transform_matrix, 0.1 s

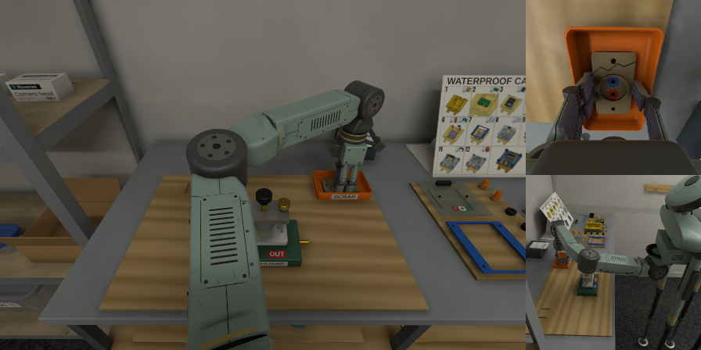R 781 -223 892, 0 0 -100, 100 0 0, 55. Base. Head 0 39. Camera 242 0 1357, 78 0 -63, 0 -100 0
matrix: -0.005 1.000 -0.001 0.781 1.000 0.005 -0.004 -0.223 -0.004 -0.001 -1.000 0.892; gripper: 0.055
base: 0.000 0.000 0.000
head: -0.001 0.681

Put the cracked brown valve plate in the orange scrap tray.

matrix: -0.005 1.000 -0.001 0.781 1.000 0.005 -0.004 -0.222 -0.004 -0.001 -1.000 0.892; gripper: 0.070
